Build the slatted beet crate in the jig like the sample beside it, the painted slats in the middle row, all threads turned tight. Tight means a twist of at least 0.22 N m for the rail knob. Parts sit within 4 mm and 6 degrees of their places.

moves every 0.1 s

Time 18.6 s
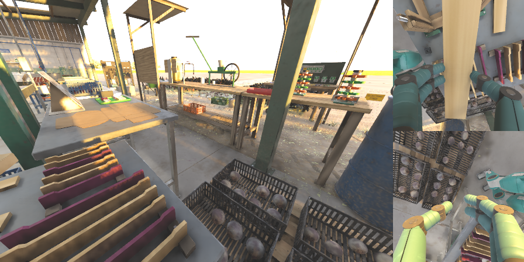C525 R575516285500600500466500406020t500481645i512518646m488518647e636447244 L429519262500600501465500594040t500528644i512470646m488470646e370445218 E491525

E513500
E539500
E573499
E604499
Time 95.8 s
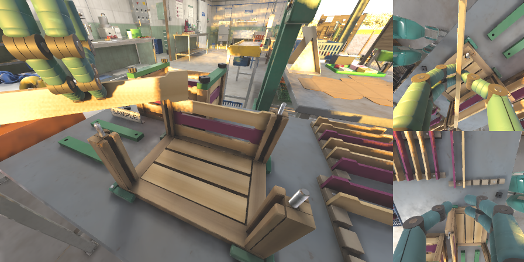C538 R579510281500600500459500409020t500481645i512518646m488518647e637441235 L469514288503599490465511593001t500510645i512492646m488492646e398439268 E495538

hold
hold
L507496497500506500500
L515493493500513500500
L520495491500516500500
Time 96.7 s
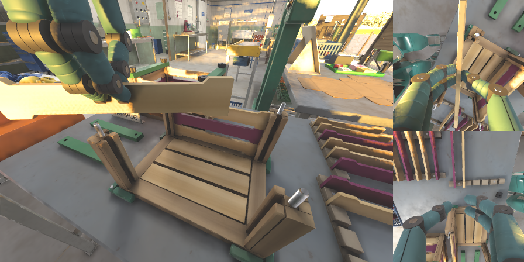C538 R579510281500600500460500409020t500481645i512518646m488518647e637441236 L482512282500599489501511599001t500510645i512492646m488492646e409439275 E495538

L521500491500518500500
L521500490500518500500
L520502491501518499500
L518509492501515499500
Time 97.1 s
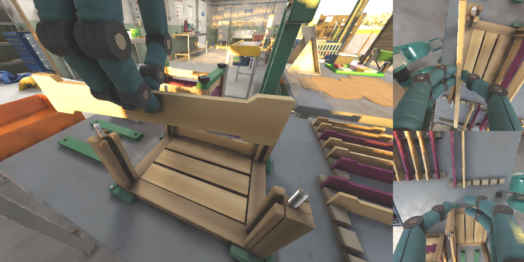C538 R579510281500600500460500409020t500481645i512518646m488518647e637441236 L491512278497599490528510595001t500510645i512492646m488492646e419440279 E495538

L514516494500512500500
L508512497
L502504499500502499500
hold
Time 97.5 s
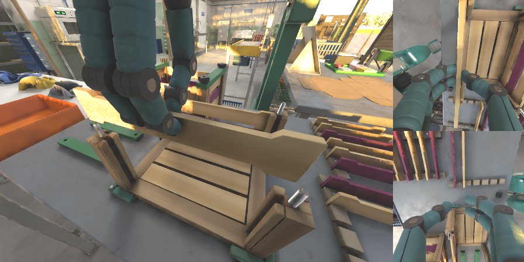C538 R579510281500600500460500409020t500481645i512518646m488518647e637441235 L494516276496600491539510592001t500510645i512492646m488492646e423443281 E495538

L499500500500500500500
L500500500
hold
hold
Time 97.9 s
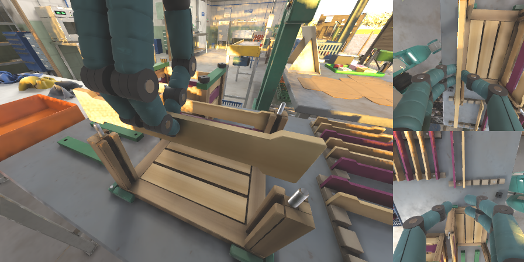C538 R579510281500600500460500409020t500481645i512518646m488518647e637441236 L494517276496600491539510591001t500510645i512492646m488492646e423443281 E495538

L501505499501500502500
L503510498501500503500
L502513499501500504500e512500503
L501513500502500504500
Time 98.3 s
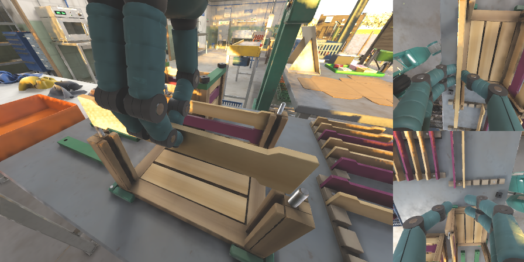C538 R579510281500600500460500409020t500481645i512518646m488518647e637441236 L495520275493599492539510592001t500510645i512492646m488492646e427443282 E495538

L500511500
L500509499
L502508499
L505508500500501500500
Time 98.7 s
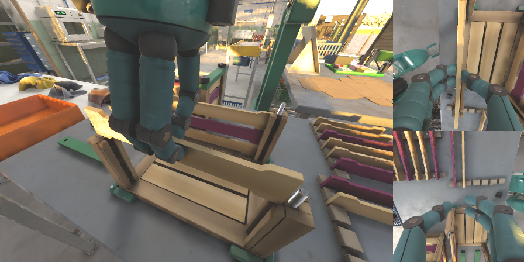C538 R579511281500600500460500409020t500481645i512518646m488518647e637441236 L495525275491599493539510592001t500510645i512492646m488492646e429445283 E495538

L504507500
L501506500499500499500
L501504498499499498500
L500503496500497499500
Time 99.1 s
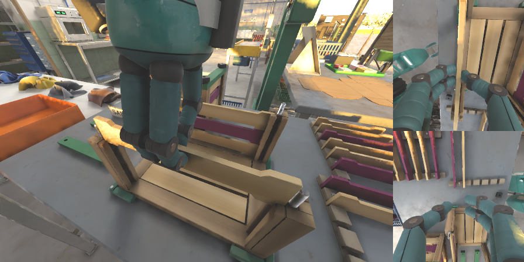C538 R579511281500600500460500409020t500481645i512518646m488518647e637441235 L496527275491599493539510592001t500510645i512492646m488492646e430447283 E495538

L499508498499498497500
L498517500498501495500
L498527501
L499534500
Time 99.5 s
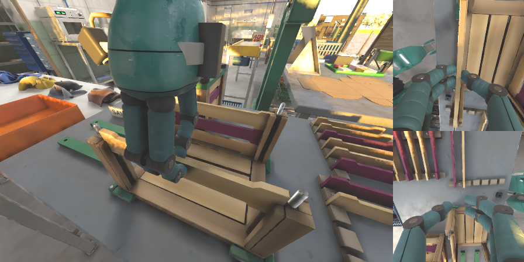C538 R579511281500600500460500409020t500481645i512518646m488518647e637441236 L495534275496600491539510592001t500510645i512492646m488492646e426452284 E495538

L500537500
L500537500
L499536500
L500534500500500500500t500477488i500518491m500519491
